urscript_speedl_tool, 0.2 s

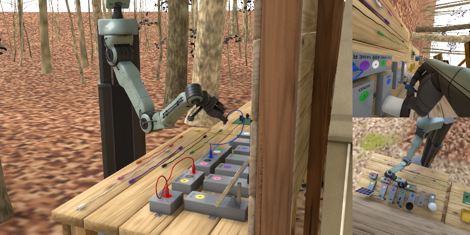R 227 414 1706, 78 61 9, -9 -3 100, 1, tips 23 40 129, 25 67 131, 8 54 76, -14 51 68. Base. Camera 625, 0 23 97, 100 2 0

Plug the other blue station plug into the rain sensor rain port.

speedl(in_tool([-0.028, 0.097, 0.150, -0.37, -0.33, -0.50]), a=5)
rq_move(255)
set_thumb([0.000, 0.000, 0.000])
set_index([0.000, 0.000, 0.000])
set_middle([0.000, 0.000, 0.000])
set_ring([0.000, 0.000, 0.000])
set_base([0.000, 0.000, 0.00])
